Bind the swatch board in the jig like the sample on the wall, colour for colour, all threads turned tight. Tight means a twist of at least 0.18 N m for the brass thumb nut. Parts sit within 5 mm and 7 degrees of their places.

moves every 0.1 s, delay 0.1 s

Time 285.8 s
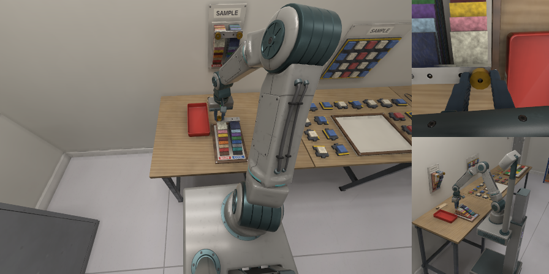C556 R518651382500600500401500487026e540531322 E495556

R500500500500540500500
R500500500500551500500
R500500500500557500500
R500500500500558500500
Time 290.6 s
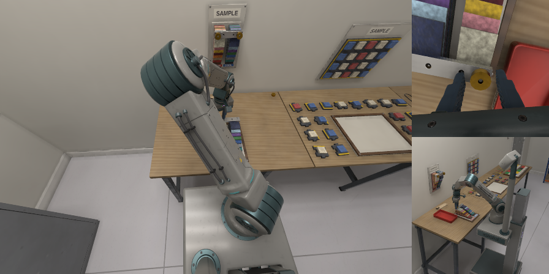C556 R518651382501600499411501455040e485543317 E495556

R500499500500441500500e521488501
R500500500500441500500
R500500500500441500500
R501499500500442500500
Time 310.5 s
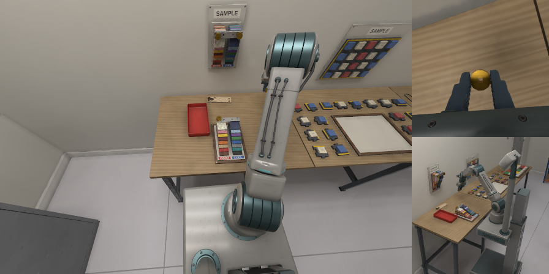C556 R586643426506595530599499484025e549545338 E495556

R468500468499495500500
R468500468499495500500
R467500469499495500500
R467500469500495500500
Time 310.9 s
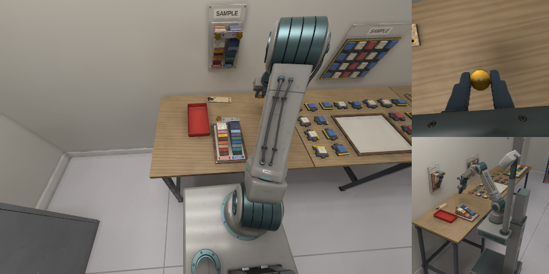C556 R571642411503595531600500491025e542533326 E495556

R467500469500496500500
R468499469500496501500
R468499469499495500500
R468500469499495500500
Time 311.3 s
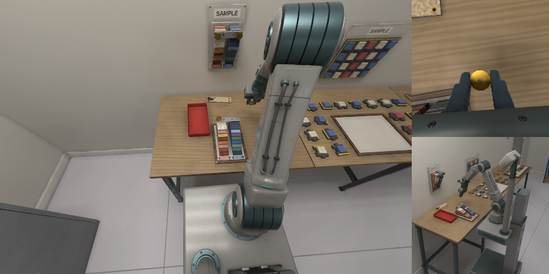C556 R559642400501595531600500497025e539528318 E495556

R469501470500495500500
R473504475500496501500
R478507480500497500500
R485509486499498500500
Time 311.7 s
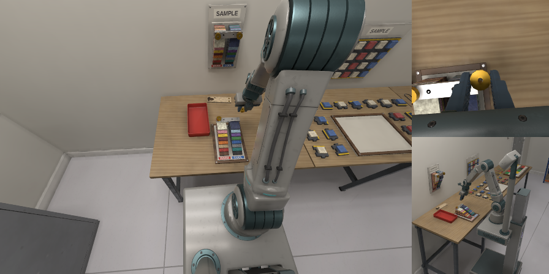C556 R546643388499595531600500504025e535523309 E495556

R491508491500498500500
R496505496
hold
hold
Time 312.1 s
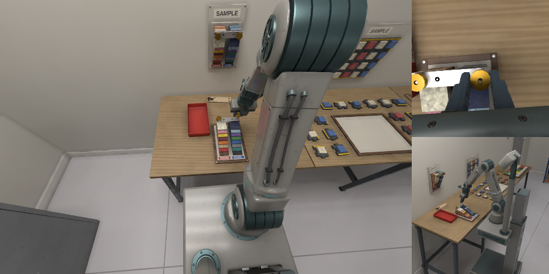C556 R541646384498595531600500507025e534523308 E495556

hold
R501502500
R501505500
R500506500
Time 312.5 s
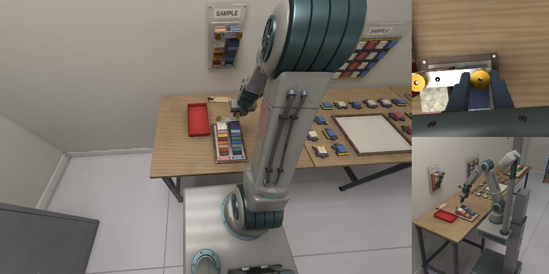C556 R541646384498595531600500507025e534523308 E495556

R500505500
R500504500
R500504500
R500503500
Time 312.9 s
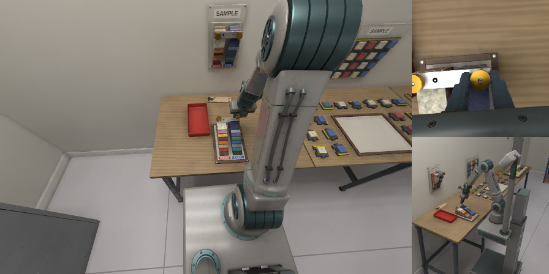C556 R541648384498595531600500507025e535524310 E495556

R500501500
hold
hold
R500502500
R500503500
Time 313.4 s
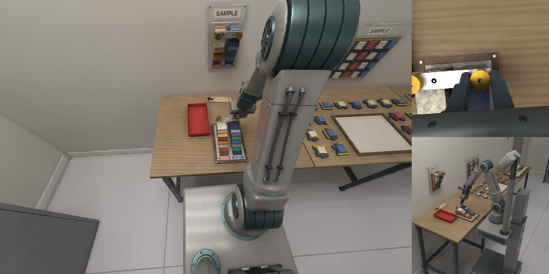C556 R541649383498595531600500507025e535524311 E495556

R500504500
R500503500500500500515
hold
hold
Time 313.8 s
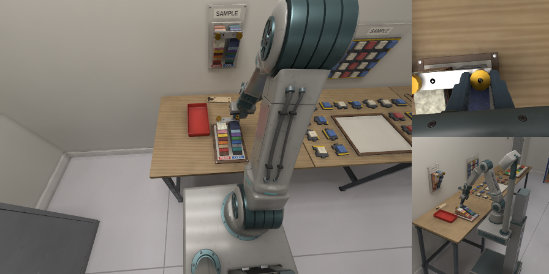C556 R541650383498595531600500506034e535525312 E495556

hold
hold
hold
R500498500494500500500
R500497500488500500500
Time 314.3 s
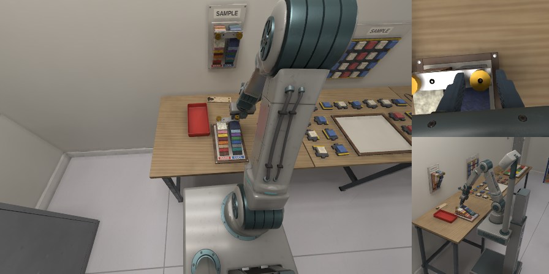C556 R541651383498595531600500507040e535525312 E495556

R500498500485500499500
R500501499485500498500
R500503499486500498500
R500504499487500499500e490512518
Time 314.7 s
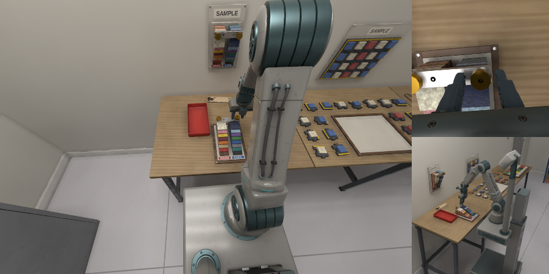C556 R541650383499599512600500506040e531527316 E495556

R501503499492500500500
R500501500497500500500
hold
hold
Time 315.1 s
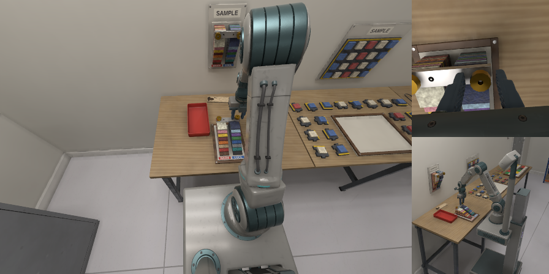C556 R542651383500600500600500506040e528530321 E495556

hold
R500500500500497500500
R500500500500483500500
R500500500500467500500
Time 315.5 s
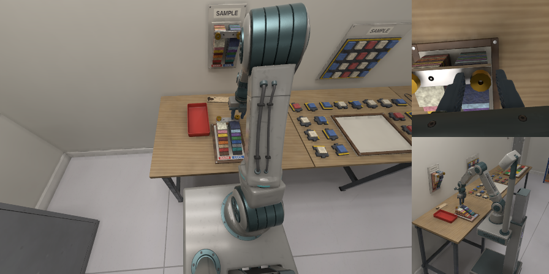C556 R541651383500600500599500510040e528530321 E495556

R501500500500453500500
R500500500500445500500
R500500500500442500500
R500500500500442500500
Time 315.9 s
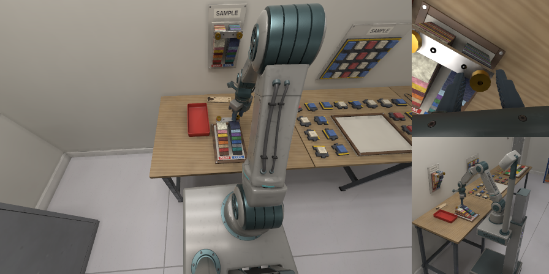C556 R541651383500600500570500572040e533530321 E495556

R500500500500441500500
R500500500500441500500
R500500500500441500500
R500500500500441500500
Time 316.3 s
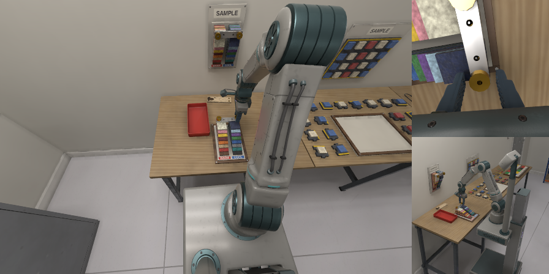C556 R541651383500600500481500598040e542530321 E495556

R500500500500441500500
R500500500501442500500
R500499500501442500500
R500499500500443500500
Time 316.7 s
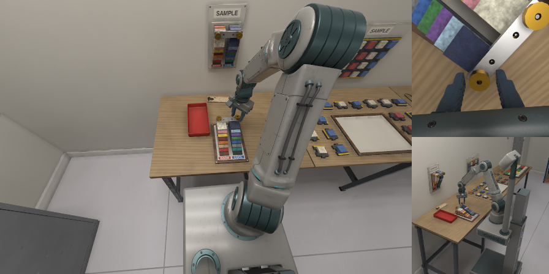C556 R541651383500600500414500551040e549530320 E495556

R500500500500453500500
R500501500500466500460
R500500499500481500500e511502500
R500500500
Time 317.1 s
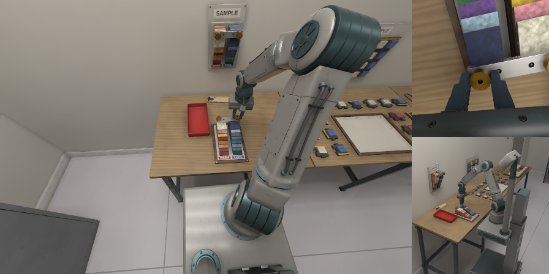C556 R541651383500600500400500502026e553531320 E495556

hold
R500500500500503500500
R500500500500517500500
R500500500500533500500
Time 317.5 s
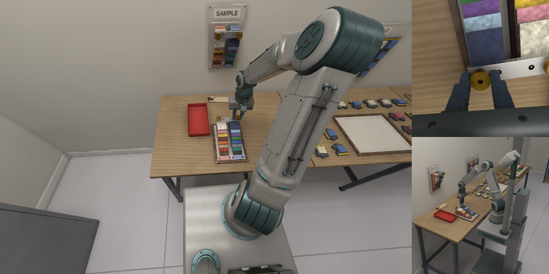C556 R541651383500600500400500504026e555532320 E495556

R500500500500547500500
R500500500500555500500
R500500500500558500500
R500500500500558500500
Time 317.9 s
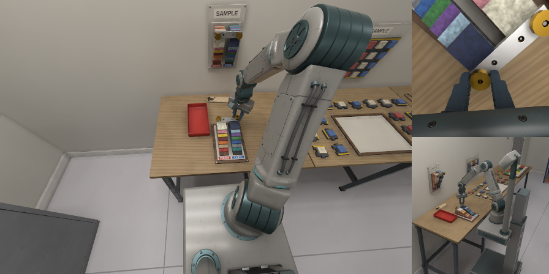C556 R541651383500600500433500574026e548530320 E495556

R500500500500558500500
R500500500500559501500
R500500500500559501500
R500500500500559500500
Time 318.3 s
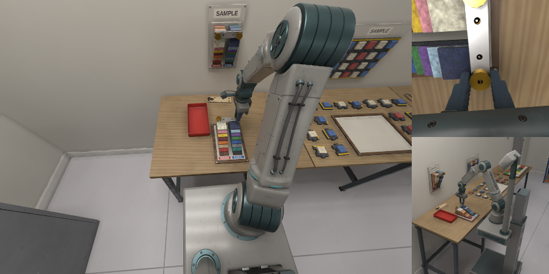C556 R541651383500600500512500599026e542530321 E495556

R500500501500559500500
R500500501500559500500
R500500501500559500500
R500500501500558500500e481501501
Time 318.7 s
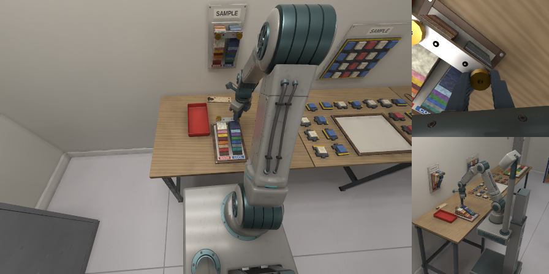C556 R542651383500600500576500565026e537530321 E495556

R500500501500558500500
R500500501500559500500
R500500501500559500500
R500500501500559500500
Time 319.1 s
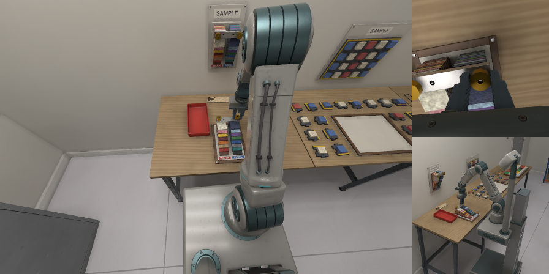C556 R541651383501600500597499475026e528530322 E495556

R500500501500559500500
R501500501500559500500
R501500501500559500500
R501500501500559500500
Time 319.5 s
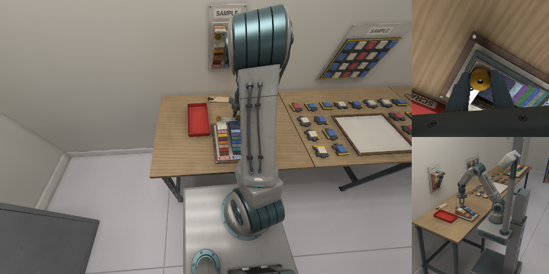C556 R542651383501600499554499416026e523531322 E495556

R501500501500558500500e479506503
R501500500500558500500
R501500500500559500500
R501500500500559500500
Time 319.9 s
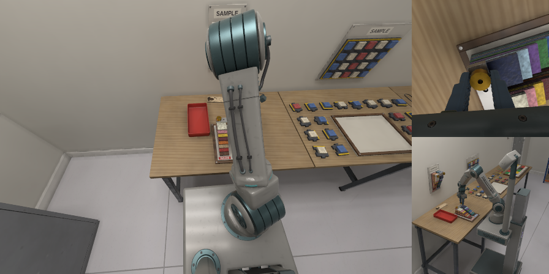C556 R542651383500600499463500407026e512534323 E495556

R501500500500559500500
R501500500500559500500
R501500500500559500500
R500500500500559500500e474516504
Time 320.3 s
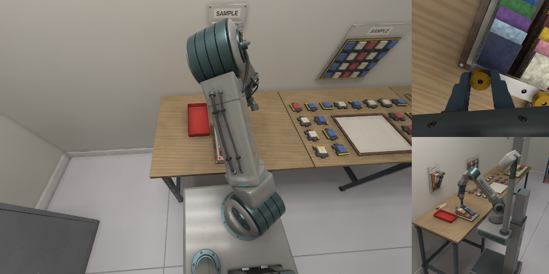C556 R542651383500600500409500458026e506537324 E495556

R500500499500558500500
R500500500500556500500
R500500500500547500500
R500500500500534500500
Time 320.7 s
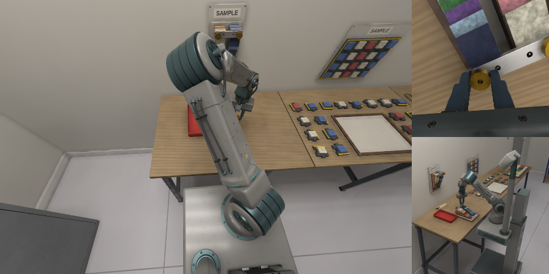C556 R542651383501600500407501537026e496543326 E495556

R500500500500519500500
hold
hold
hold
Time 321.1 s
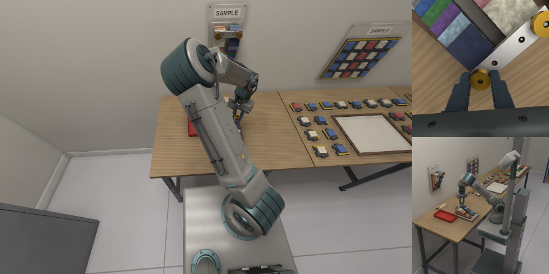C556 R542651383501600500419501558026e492546326 E495556

hold
R500500500500500500515
hold
hold
hold
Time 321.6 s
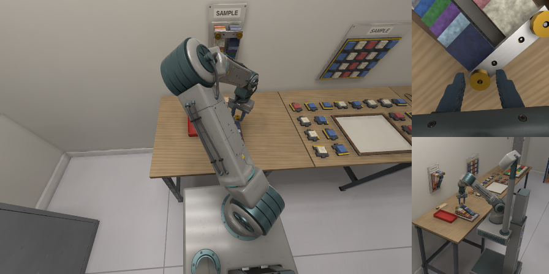C556 R542651383501600500419501558041e492546326 E495556

R500500500500491500500
R500500500500475500500
R500500500500459500500
R500500499500448500500
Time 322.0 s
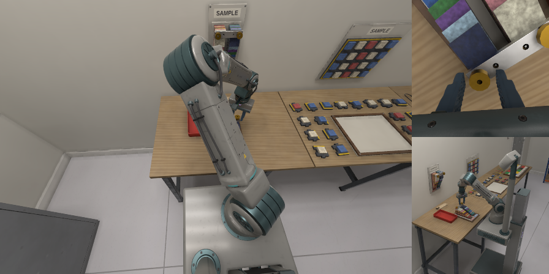C556 R542651383501600500404501529041e496543326 E495556

R500500500500443500500
R501499500500441500500
R501499500500441500500
R500499500500441500500
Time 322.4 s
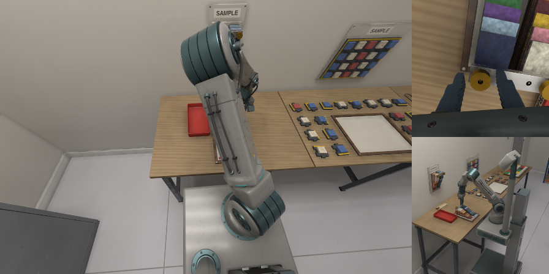C556 R542651383501600500410500457041e503539324 E495556

R500500500500441500500
R500500500500441500500
R500500500500441500500
R500499500500441500500
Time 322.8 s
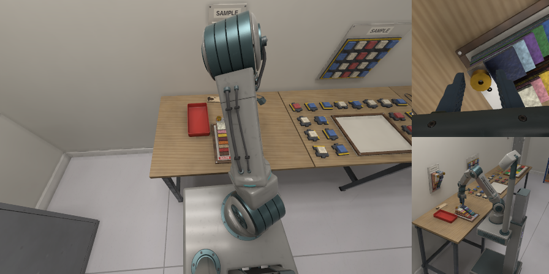C556 R542651383501600500483500401041e515533323 E495556

R500500500500441500500
R500500500500442500500
R500500500500442500500
R500499500500441500500
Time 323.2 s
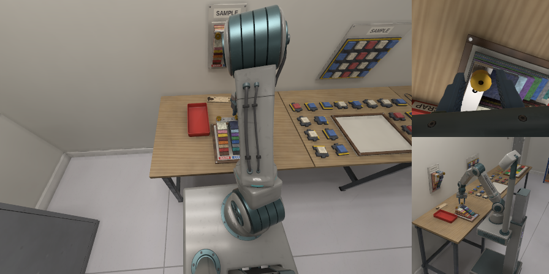C556 R542651383500600500563500423041e523531322 E495556

R500499500500441500500
R500500500500441500500
R500500500500441500500
R500500500500441500500
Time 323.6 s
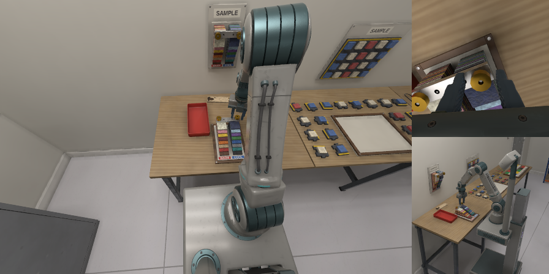C556 R542651383500600500599500487041e529530321 E495556

R500500500500441500500e512499499
R500500500500441500500
R500500500500441500500
R501500500500441500500
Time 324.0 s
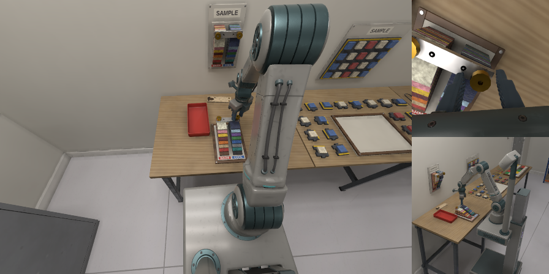C556 R541651383500600500575500566041e535530321 E495556

R500500500500441500500
R500500499500441500500
R500500499500441500500
R500500500500441500500
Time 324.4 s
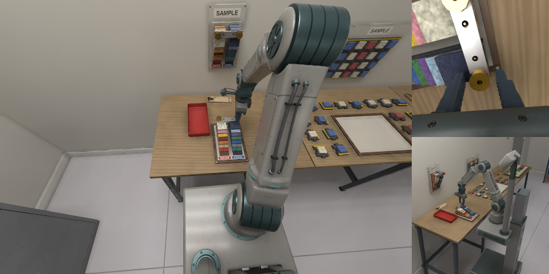C556 R541651383500600499488500599041e543530320 E495556

R500500500501441500500
R500499500501441500500
R500499500500441500500
R500500500500441500500
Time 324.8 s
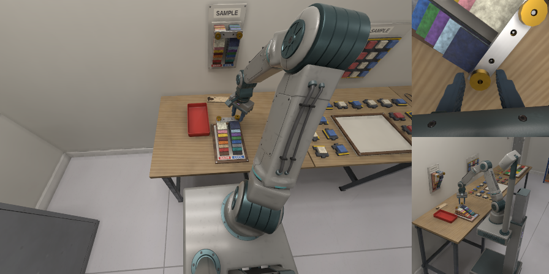C556 R541651383500600500424500565041e548530320 E495556

R500500500500448500500
R500500500500459500500
R500500500500474500460e515504501
R500500500500488500500
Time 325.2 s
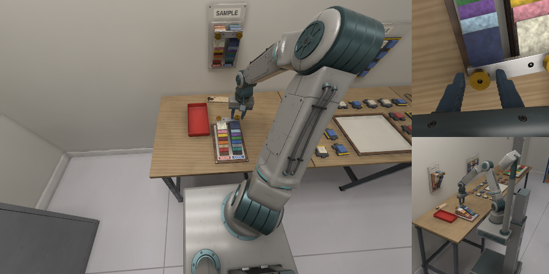C556 R541651383500600500400500502038e555532320 E495556

hold
hold
R500500500500509500500
R500500500500525500500
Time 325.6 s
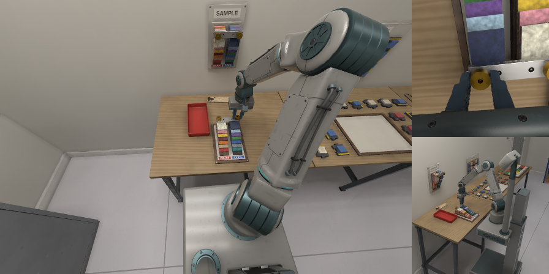C556 R541651383500600500400500497025e558532320 E495556

R500500500500541500500
R500500500500552500500
R500500500500557500500
R500500500500558500500
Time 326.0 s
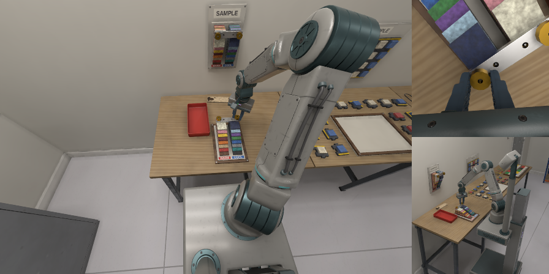C556 R541651383500600500417500556025e553531320 E495556

R500500500500558500500
R500500500500559500500
R500500500500559500500
R500500500500559500500
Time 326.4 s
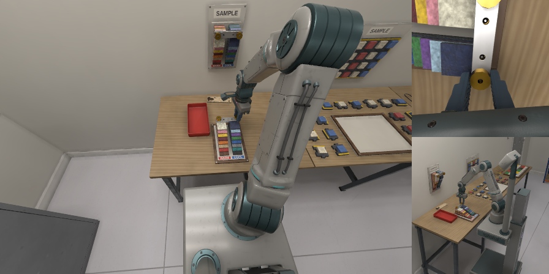C556 R541651383500600500487500599025e546530320 E495556

R500500500500559500500
R500500501500559500500
R500500501500558500500
R500500501500558500500
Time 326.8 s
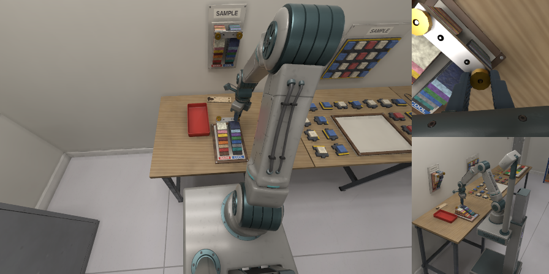C556 R541651383500600499566500575025e540530321 E495556

R500500501500559500500
R500500501500559500500
R500500501500559500500
R500500501500559500500e481502502
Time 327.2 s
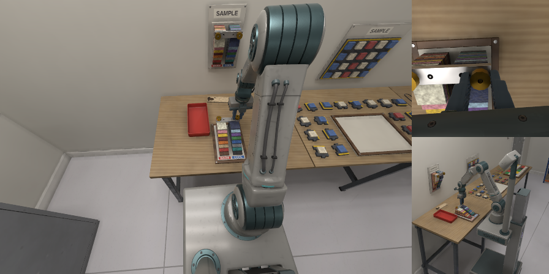C556 R541651383500600499599500489025e532530321 E495556

R500500501500559500500
R501500501500559500500
R501500501500559500500
R501500501500559500500
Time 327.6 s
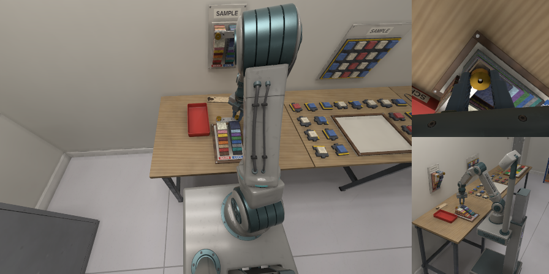C556 R542651383500600499557499418025e524531322 E495556

R501500501500558500500
R501500501500558500500
R501500500500559500500
R501500500500559500500
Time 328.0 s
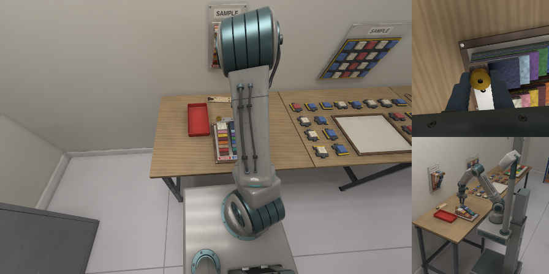C556 R542651383500600500476500403025e517533323 E495556

R501500500500559500500e476509503
R501501500500559500500
R501501500499559500500
R500501500499559500500
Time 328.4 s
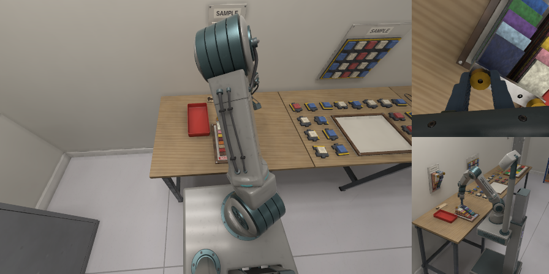C556 R542651383500600500417500445025e509536324 E495556

R500501500499559500500
R500501500500558500500
R500501500500552500500
R500501499500541500500e480514504
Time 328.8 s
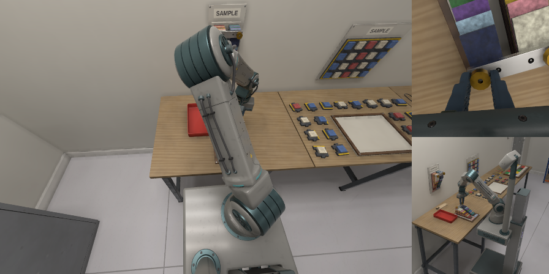C556 R542651383500600500403500526025e500541325 E495556

R500501500499526500500
R500501500499512500500e490508502
hold
hold
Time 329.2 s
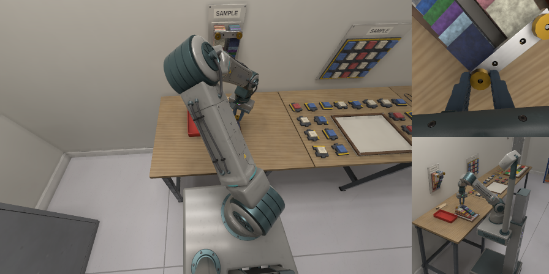C556 R542651383501600499417501555025e494545326 E495556

hold
R500500500500499500515
hold
hold
hold
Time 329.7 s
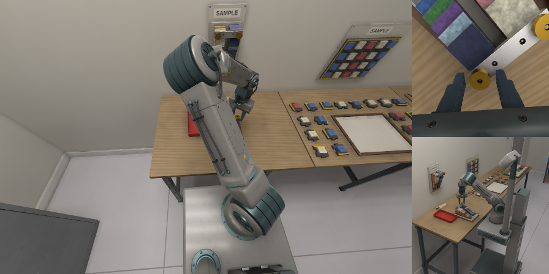C556 R542651383500600500416501555040e494545326 E495556

R500500500500491500500
R500500500500475500500
R500500499500460500500
R501500500500449500500
